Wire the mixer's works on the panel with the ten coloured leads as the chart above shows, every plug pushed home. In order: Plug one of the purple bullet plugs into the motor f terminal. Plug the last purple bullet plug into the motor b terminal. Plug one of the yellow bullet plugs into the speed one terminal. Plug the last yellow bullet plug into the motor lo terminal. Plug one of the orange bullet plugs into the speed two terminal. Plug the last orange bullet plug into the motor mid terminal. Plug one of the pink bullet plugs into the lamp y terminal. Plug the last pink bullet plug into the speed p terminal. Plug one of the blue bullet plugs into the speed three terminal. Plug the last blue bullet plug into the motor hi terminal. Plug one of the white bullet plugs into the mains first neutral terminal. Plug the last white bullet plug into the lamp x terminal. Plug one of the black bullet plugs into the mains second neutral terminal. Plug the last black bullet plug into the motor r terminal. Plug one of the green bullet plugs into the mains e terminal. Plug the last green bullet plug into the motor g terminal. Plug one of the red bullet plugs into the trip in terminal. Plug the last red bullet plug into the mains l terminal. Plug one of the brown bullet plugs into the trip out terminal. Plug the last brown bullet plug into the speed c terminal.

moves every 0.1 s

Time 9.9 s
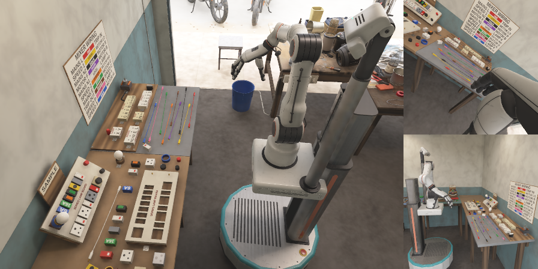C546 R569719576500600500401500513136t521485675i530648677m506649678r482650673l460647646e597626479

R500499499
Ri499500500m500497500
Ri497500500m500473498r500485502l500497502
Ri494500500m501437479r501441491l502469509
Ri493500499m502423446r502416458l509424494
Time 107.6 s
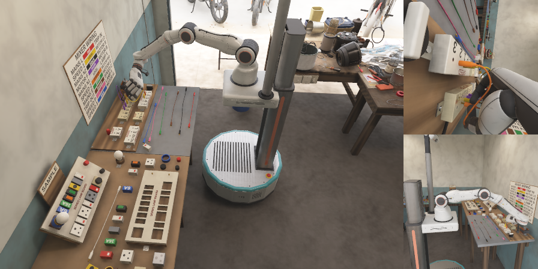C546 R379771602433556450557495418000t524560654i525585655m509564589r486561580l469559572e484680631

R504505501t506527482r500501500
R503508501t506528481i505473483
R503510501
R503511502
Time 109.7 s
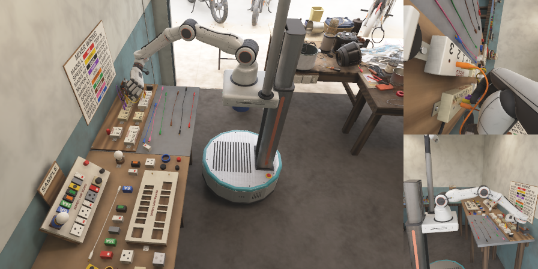C546 R380770601432555452557500418009t525544655i525588657m509562602r486557593l470556582e485674630

Rt499503500m500500503
hold
Rl501499501
hold
Rt500504500i501494500
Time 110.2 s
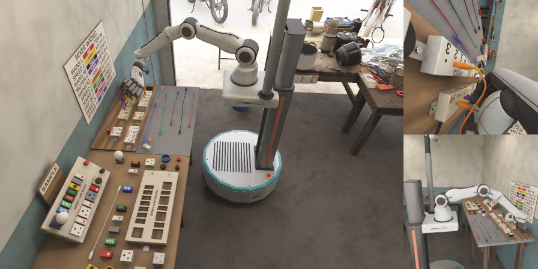C546 R380768601431555453557502418007t524547655i525587657m509562605r486557594l470556584e485672629

hold
Rt500504500
Rt500503500i500494500
Rt500503500i500494500
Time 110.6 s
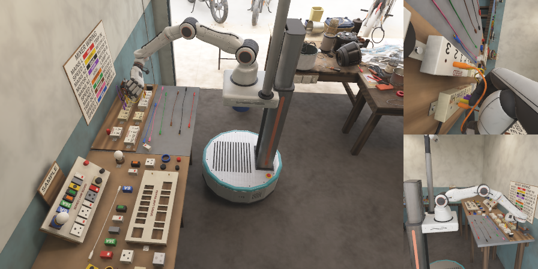C546 R380768601431555453557502418000t524550655i526581657m509562605r486557594l470555585e485672629

Rt500503500
Rt500504500i501494499
Rt500500499i500499499
Rt501510495i502489494m499500498r500500498l500500498
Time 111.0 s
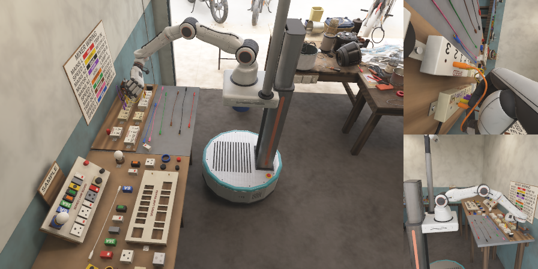C546 R380768601431555453557502418000t524553655i526576658m509562605r486557594l470555585e485672629

Rt503522488i504479486m500500495r500500496l501500496
Rt505530481i507471479r500500496
Rm500500495r500500496l501501496
R501500500m500500496r500500496l501501496
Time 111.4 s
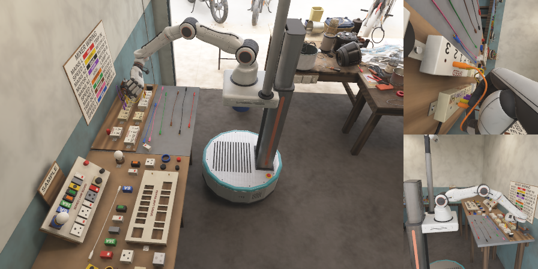C546 R380768601431555453557501418000t524555655i526576658m509562600r486557590l470556580e485672629

Rt505530481m500500496r500500496
R502502500i507471478m500500496r500501496l500501497
R502504500m500500496r500501496l500501497
R502506501m500500496r500501496l500501497
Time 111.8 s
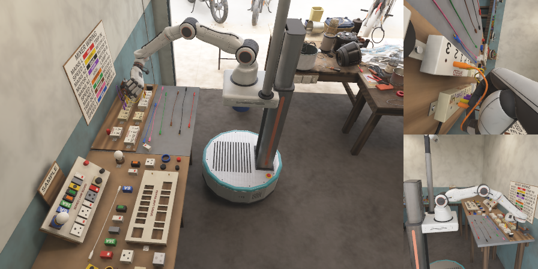C546 R380769601431555453557502418000t524555655i526576658m509562595r486557585l470557577e485673629

R501508501m500500496r500501496l500501497
R502510501
R503512501m500501497r499502498l500501498
R503513501
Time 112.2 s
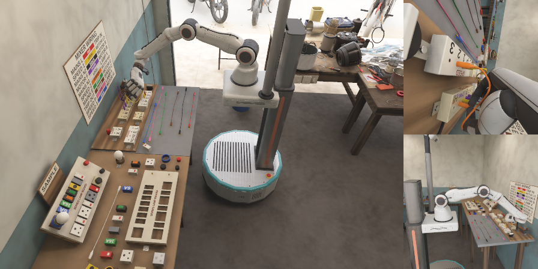C546 R380770601431555453557502418000t524555654i526576657m509562590r486558581l469558573e485674630

R502512502
R502513502t505529482m500501499r500502499l500501500
hold
hold
R501507500t505526484i507472481m500500501
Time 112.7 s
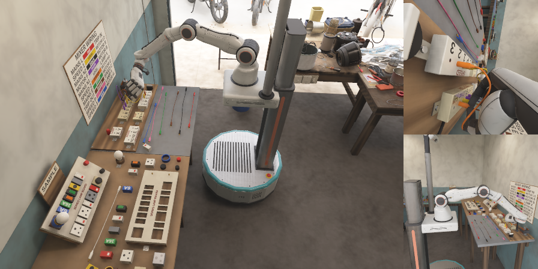C546 R380770601431555453557502418000t524556654i526576657m509564589r486561580l469560572e485675630

R500501500t503514491i504486489m500497505r500498505l502497503
R500500500t501497498i500503497m500496510r500498506l501497509
R502500501t500490501i499511499m499499514r500497511l501498507
R510496506t500489501i499512500l500499505
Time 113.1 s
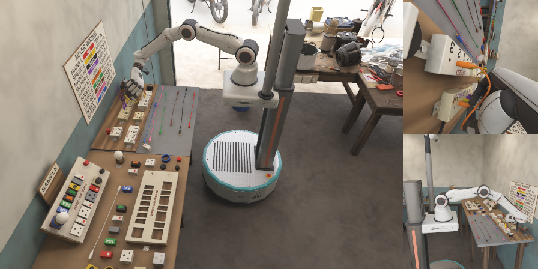C546 R380770601431555453557501418000t525553653i526580655m509560598r486558587l469556579e485674630

R519489512t500491502i499510502r500499507l500500502
R529479520t500497500i499503500m500501503l500500502
R538471525i500499500m500500502l500500502
R543466527501500498500t500501500l500500502
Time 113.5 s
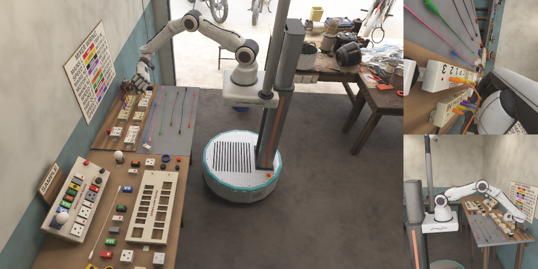C546 R392762609430555454556502417009t524545655i525589656m509562605r486557593l469556582e491660633

R544466525502502496500l501500502
R542467522504507493500l501499502
R541468519505512490500
R540470515505515488500
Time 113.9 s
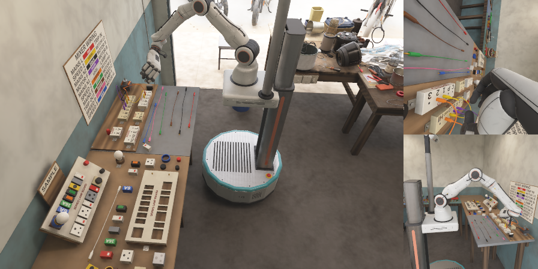C546 R410749620431563465547502412008t524546655i525588656m509562605r486557594l470556585e507638634

R539474511505515488500
R533481507504512491500
R524488503502507494500
R513495501
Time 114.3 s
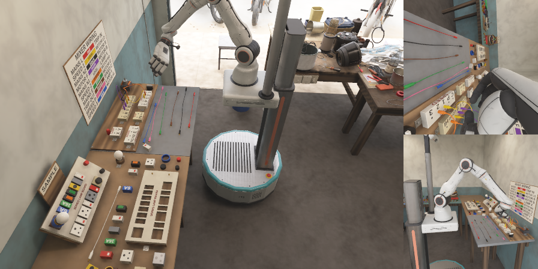C546 R425741624434573481530502405008t524546655i525588656m509562605r486557594l470555585e521624628

R505498500
R501499500500500499500
hold
R501499499
